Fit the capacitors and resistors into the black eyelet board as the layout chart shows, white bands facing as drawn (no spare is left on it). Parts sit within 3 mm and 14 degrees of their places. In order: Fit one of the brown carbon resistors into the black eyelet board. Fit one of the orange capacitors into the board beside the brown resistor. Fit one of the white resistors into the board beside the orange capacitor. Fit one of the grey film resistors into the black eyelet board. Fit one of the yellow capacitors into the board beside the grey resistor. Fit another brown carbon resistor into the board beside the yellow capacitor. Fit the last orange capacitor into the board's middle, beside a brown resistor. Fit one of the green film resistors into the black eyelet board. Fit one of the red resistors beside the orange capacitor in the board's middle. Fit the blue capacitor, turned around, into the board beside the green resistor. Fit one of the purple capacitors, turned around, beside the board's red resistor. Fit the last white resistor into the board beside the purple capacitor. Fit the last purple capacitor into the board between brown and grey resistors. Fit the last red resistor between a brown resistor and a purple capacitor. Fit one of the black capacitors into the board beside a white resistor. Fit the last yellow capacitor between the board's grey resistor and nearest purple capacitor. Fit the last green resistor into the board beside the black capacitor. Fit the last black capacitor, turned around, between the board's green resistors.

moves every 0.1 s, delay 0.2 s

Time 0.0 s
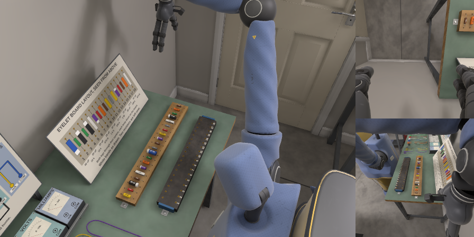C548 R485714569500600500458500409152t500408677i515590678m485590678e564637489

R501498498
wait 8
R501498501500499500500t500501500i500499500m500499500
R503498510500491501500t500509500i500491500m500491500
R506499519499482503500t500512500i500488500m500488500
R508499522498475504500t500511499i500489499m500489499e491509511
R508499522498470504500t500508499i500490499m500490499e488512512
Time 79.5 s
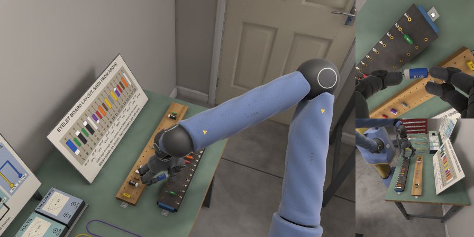C548 R485753404493598519403497476042t500468659i515534660m485530660e593647416

R511503476499535500500e484493495
R511507475499533500500e483497498
R508510479500527500500e485500500
R505512487500516499500
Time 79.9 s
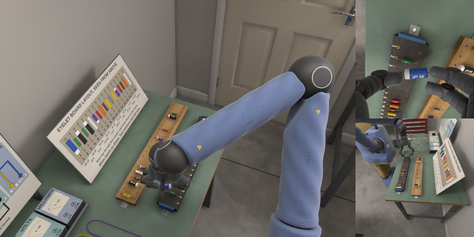C548 R489755394504598520405497530042t500468659i515534660m485530660e585641412

R503510494499507499500
hold
hold
hold
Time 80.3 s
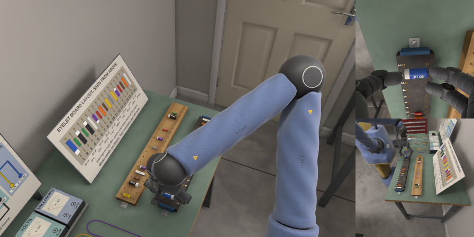C548 R491760390509598519413498550042t500468659i515534660m485530660e581642412

hold
R500499499500500501500
R500500499
R501502499501501501500
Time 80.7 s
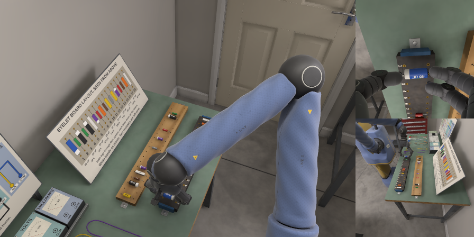C548 R491760390508598518413498549042t500468659i515534660m485530660e582642413

R501505500
R501505500
R501503500
R501502499
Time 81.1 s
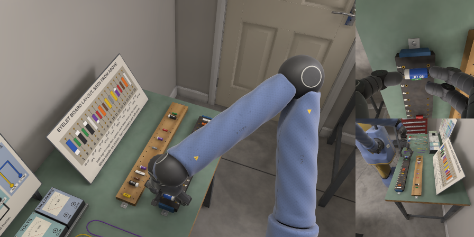C548 R491762390508598519414497550042t500468659i515534660m485530660e581643413

R500503498
R500503498
R500503498500501501500
R500502498
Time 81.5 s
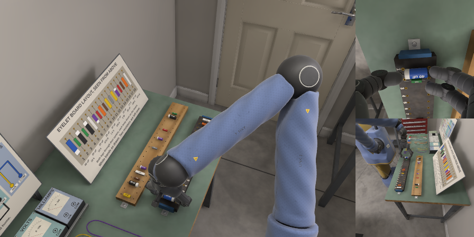C548 R491764390508598519413497550042t500468659i515534660m485530660e580643414

R501501499
hold
hold
hold
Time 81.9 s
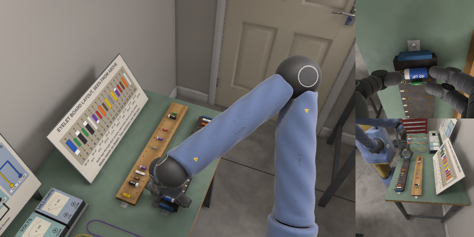C548 R491765390507598519414496551042t500468659i515534660m485530660e580644415

Rt500501500i500498500
Rt500499500i500499500
Rt500498500i500502501m500502500
Rt500497500i500503504m500503500
Rt500497500i500502502m500504500
Ri500499498
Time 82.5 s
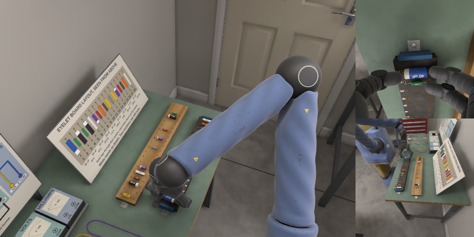C548 R491765390507598519414496551044t500466659i515534661m485531660e580644415

Ri500498497
hold
hold
Rt500500499
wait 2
R500493499
R498486501
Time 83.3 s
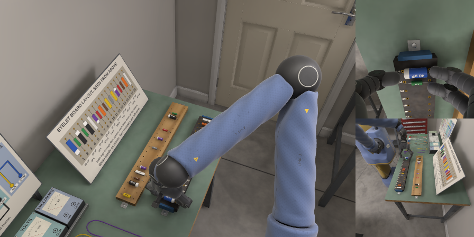C548 R491765390507598519414496551048t500464658i515534660m485534660e580644415

R492481508
R486481518
R477488529
R470495538501499500500e480504506
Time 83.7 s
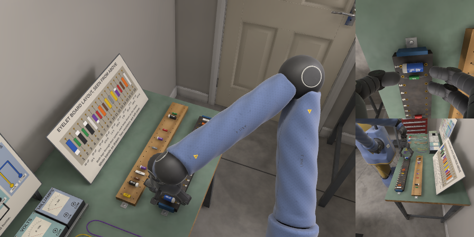C548 R489759393507598519414496551048t500464658i515534660m485534660e581642413

R468498541e477505507
R468500541501499500500e476505505
R469503539e475506505
R472507536e476508506
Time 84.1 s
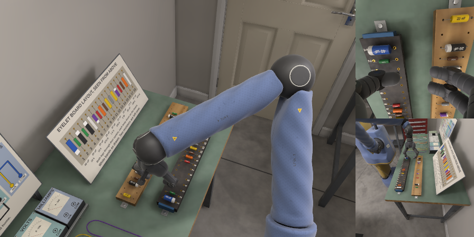C548 R476757410508598518413497550048t500464658i515534660m485534660e572644414

R481513525e481510508
R490518513
R496514504
R499508499
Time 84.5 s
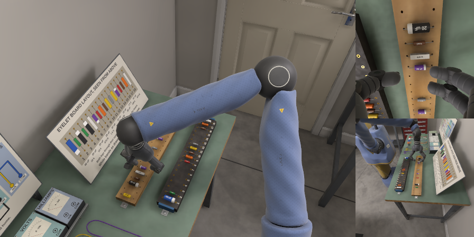C548 R465762424508598518413498550048t500464658i515534660m485534660e563647417

R501503498
R501503498
hold
R500500499
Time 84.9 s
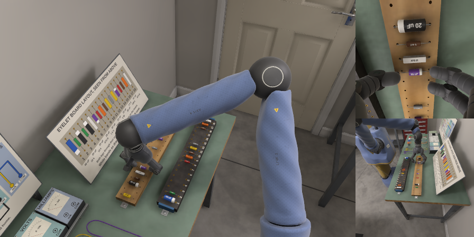C548 R465766425507598519413497550048t500464658i515534660m485534660e563648418

hold
R501499499
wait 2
Rt500504500i500496500m500496500
Rt500501501i500499500m500499500
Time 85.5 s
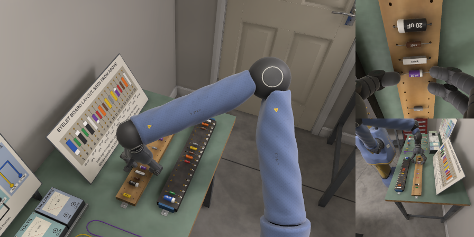C548 R465767425507598519413497550048t500464658i515534660m485534660e563648418

Rt500502499i500498499m500498499
Rt500504499i500496499m500497500
hold
hold
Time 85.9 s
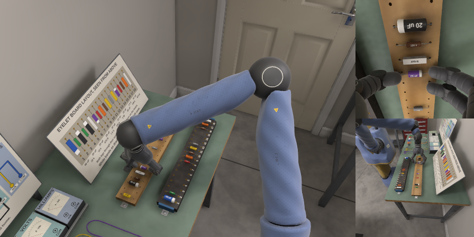C548 R465767425507598519413497550043t500466658i515533660m485531659e563648418

R500498498
R500496498
R500494498
R501490499t500502499
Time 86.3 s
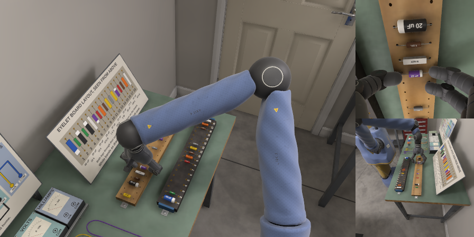C548 R465766424507598519413497550042t500467659i515533660m485529660e563648418

R501487499500499500500
R503483499500497500500
R506480499500492500500
R512481499500480500500i500496499
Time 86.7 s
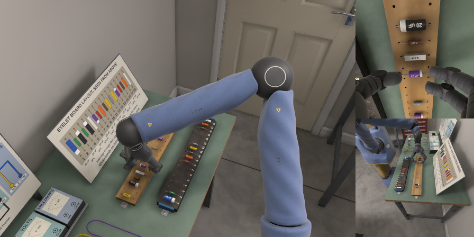C548 R465761424507598519412497548042t500467659i515533660m485529660e565646416

R516484500500469500500
R517489500500465500500
R516493499500465500500
R515496499500464500500t500502500
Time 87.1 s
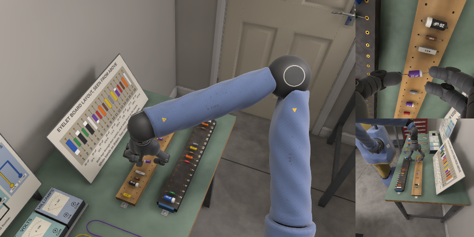C548 R471755425498598520400496508042t500467658i515533661m485529660e579645416

R514497499500464500500m500501500e538518513
R514497499500465500500e536521514
R514498499500465500500e534520513
R513498498500464500500
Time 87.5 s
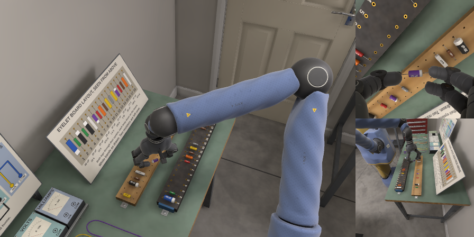C548 R477754425488598517411496455042t500466659i515533661m485530660e595652420

R513499498500464500500t500502499
R513499498500465500500
R513498498500465500500
R513498498500465500500
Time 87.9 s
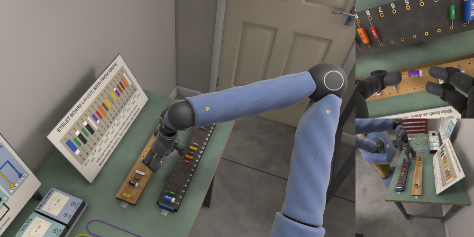C548 R482754424481598509442496419042t500466659i515533661m485530660e606658424

R513498498500465500500
R514499498500464500500
R514499498500464500500
R515499498500465500500
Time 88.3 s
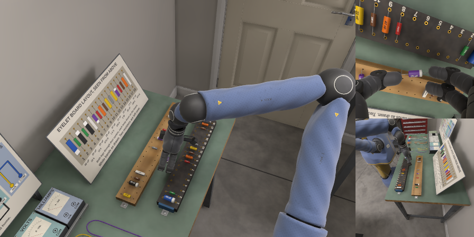C548 R489754424479598497500497400042t500466659i515533661m485530660e617665426

R515499498501465500500
R516500498501465500500
R518502498500465499500
R519505498500465499500e501497497
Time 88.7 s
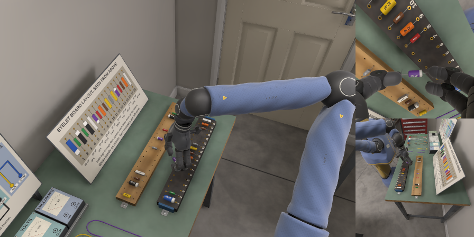C548 R495755423483598487552498415042t500466659i515533661m485530660e621666425

R518508499500467500500
R513511499501477500500
R507511498501488500500
R503507498
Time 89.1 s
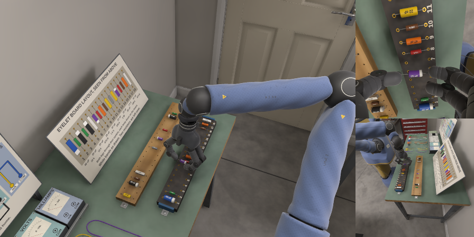C548 R503759423491598481585498447042t500466659i515533661m485530660e621664423

R501502499500499499500
hold
hold
hold
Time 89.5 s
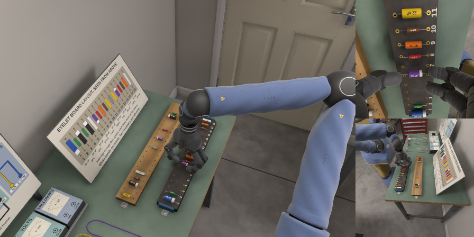C548 R503761423492598481587497450042t500466659i515533661m485530660e620664424

hold
R501501499
R501503499500500499500
R501503499
R500503499
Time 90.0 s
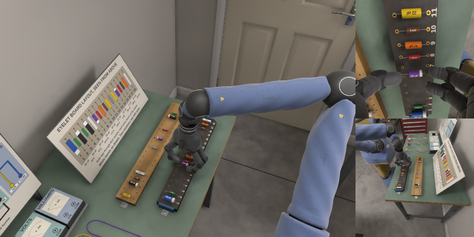C548 R504762423493598481587497450042t500466659i515533661m485530660e620664424

R500503499
R500503499
R501503499
R501503499
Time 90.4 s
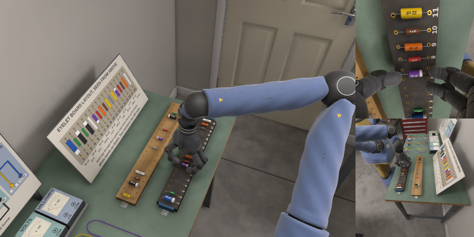C548 R504764423493598481587496450042t500466659i515533661m485530660e619665425

hold
R500501498
hold
hold
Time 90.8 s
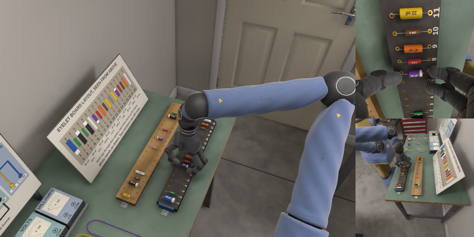C548 R504766423493598481587496450042t500466659i515533661m485530660e620666425

hold
Rt500501500i500498499
Rt500501500i500499500
Rt500498500i500502500m500502500
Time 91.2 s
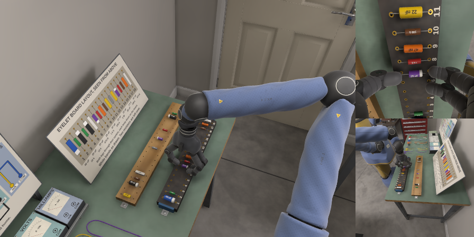C548 R504766423493598481587496450042t500466659i515533661m485530660e620666425

Rt500497500i500503501m500503500
Rm500504500
Ri500501500
Ri500500499
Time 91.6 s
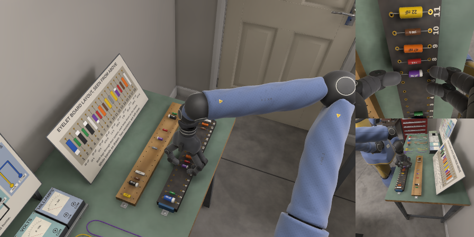C548 R504766423493598481587496450047t500464659i515535661m485533660e620666425

hold
hold
R500492499
R498485499
R488480497
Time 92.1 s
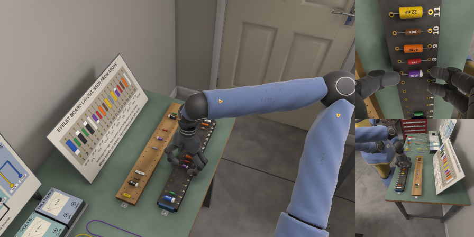C548 R504765423493598481587496450048t500464659i515535660m485534660e620666425

R476479495
R461485492
R452493490500500501500
R447498490
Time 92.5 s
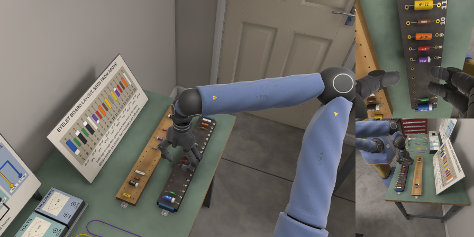C548 R493757421493598481587496450048t500463659i515535660m485534660e609658422

R447499491
R449502490
R453507491500500502500
R468514494
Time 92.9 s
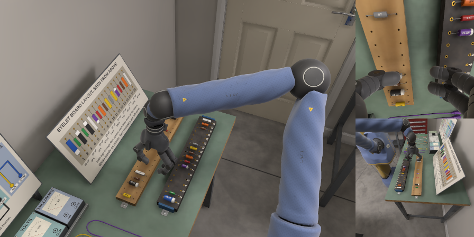C548 R470758417494598481587496451048t500463659i515535660m485534660e586652422

R484519497
R495515498
R499508499
R500504498
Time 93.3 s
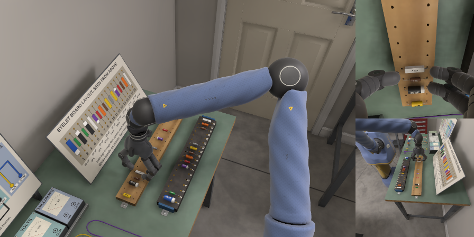C548 R460765416493598481587497451048t500463659i515535660m485534660e577653424

R500503498
R501501499
R501500500
hold
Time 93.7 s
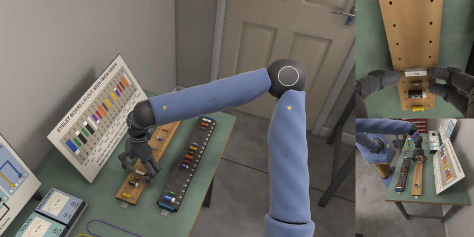C548 R460767416492598481587497451048t500463659i515535660m485534660e577655425

hold
Rt500504499i500496500m500496500
Rt500502500i500499500m500499500
Rt500503499i500498499m500498499
Ri500498499
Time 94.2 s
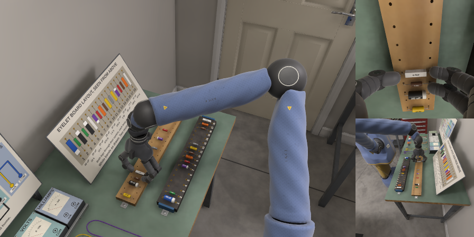C548 R460767416492598481587497451045t500466659i515533660m485532660e577655425

Rt500504499i500496499m500497500
hold
hold
R500496499i500495499
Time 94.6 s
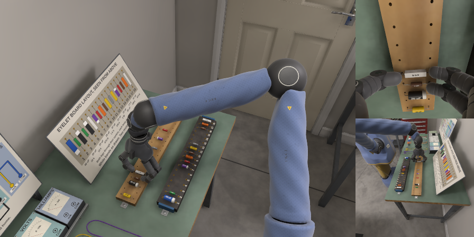C548 R460767416492598481587497451043t500467658i515533660m485530659e577655425

R500494499m500499500
R501490499
R501487499
R503483498
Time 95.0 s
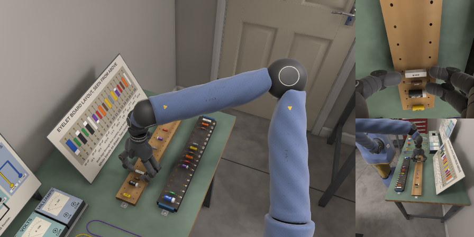C548 R460765416492598481587497451042t500467659i515533660m485529659e578654424

R508480498
R522479500
R537481500e537503500
R546488500t500502499i500496499
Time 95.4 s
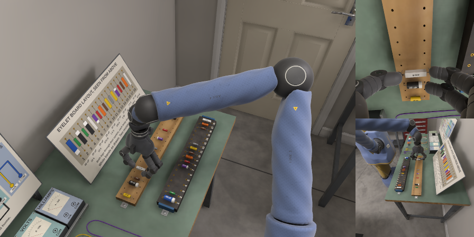C548 R465757416492598481587498451042t500467659i515533660m485529659e584651422

R549495501
R550499501
R550501500
R544506500
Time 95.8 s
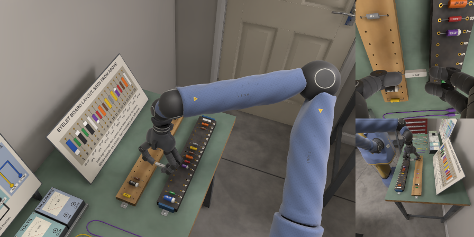C548 R485754417491598481587499450042t500467659i515533660m485529659e605656422

R535511500
R521514499
R509513499
R502507499
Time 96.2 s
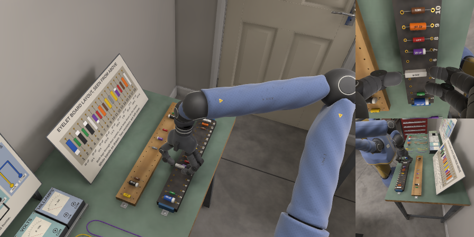C548 R500759417491598481587498451042t500467659i515533660m485529659e619664423

hold
R501499498
hold
hold
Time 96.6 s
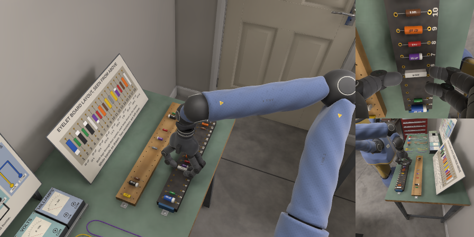C548 R501761417492598481587497451042t500467659i515533660m485529659e619664424

hold
R501500499500501499500
R501503499
R500504499
R500503499
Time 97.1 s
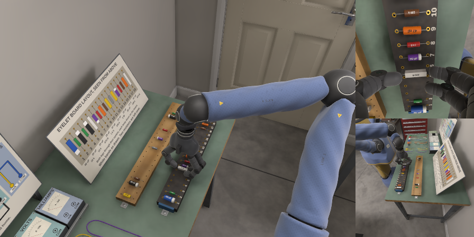C548 R501762417493598481586497450042t500467659i515533660m485529659e618664424

R501502499
R501503499
R501503499
R500503499
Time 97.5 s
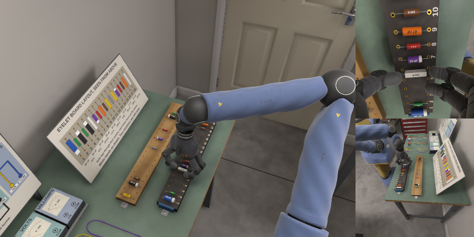C548 R501764417493598481586497450042t500467659i515533660m485529659e618665425

R500502499
R500501498
R501500498
hold
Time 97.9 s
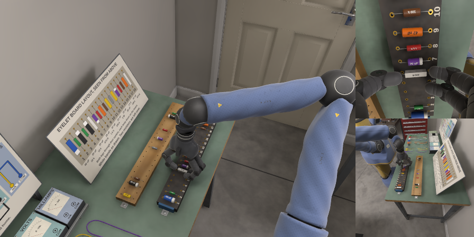C548 R501766417493598481586497450042t500467659i515533660m485529659e618666426

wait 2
Rt500501500i500498499
Rt500500499i500499500
Rt500498500i500502500m500502500
Rt500497500i500503503m500503500
Ri500503502m500505500
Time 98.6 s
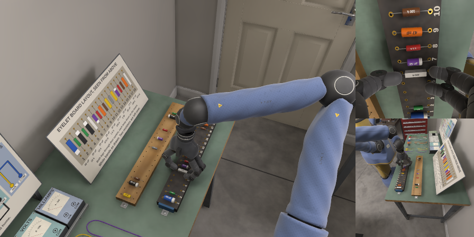C548 R501766417493598481586497450042t500467658i515533660m485529659e618666426

Ri500500499
hold
hold
hold
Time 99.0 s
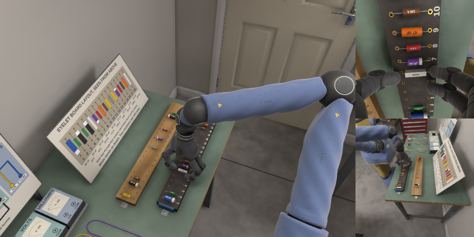C548 R501766417493598481586497450047t500464659i515535661m485533660e618666426

R500493499
R499487500
R496482505
R492480512
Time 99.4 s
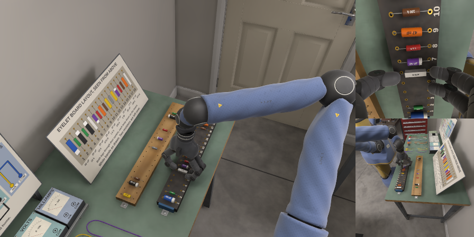C548 R501764418493598481586497450048t500464659i515534660m485534660e618664425

R485484524
R480490535
R477496540
R476498540
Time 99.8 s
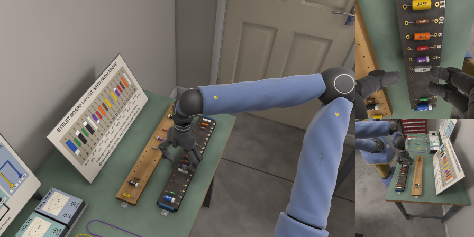C548 R496757426493598481587496450048t500464659i515534660m485534660e610658423

R476498541501500501500
R476499540
R478504538e469503509
R480509534502500501500
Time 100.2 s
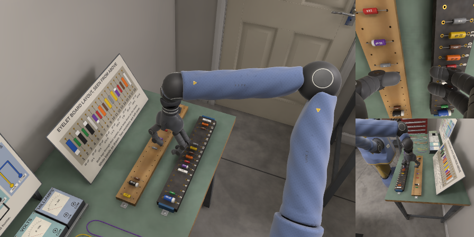C548 R485757445493598480587496450048t500464659i515534660m485534660e595654423

R487514523
R494516511
R498513503
R500507499
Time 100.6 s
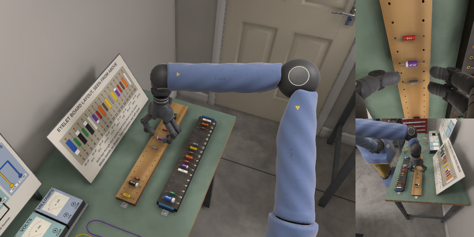C548 R478762457493598480587496451048t500464659i515534660m485534660e586657427

R501503498
R501502498
R500502499
hold
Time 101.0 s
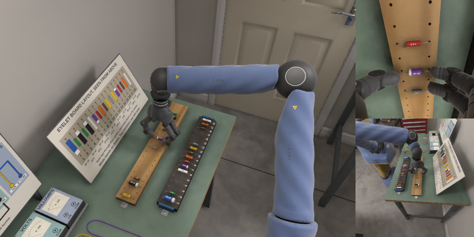C548 R478766458492598481587497450048t500464659i515534660m485534660e586658428

R500499499
hold
hold
hold
Rt500502500i500498500m500498500
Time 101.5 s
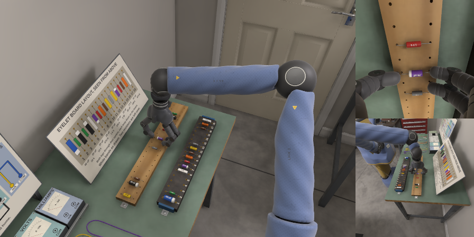C548 R477767458492598481587497450047t500464659i515534660m485534660e586659428

Rt500503500i500497500m500497500
Rt500501500i500499500m500499500
Rt500502499i500498500m500499500
Rt500502500i500499500
Rt500504499i500498499m500498500
Rt500505499i500497499
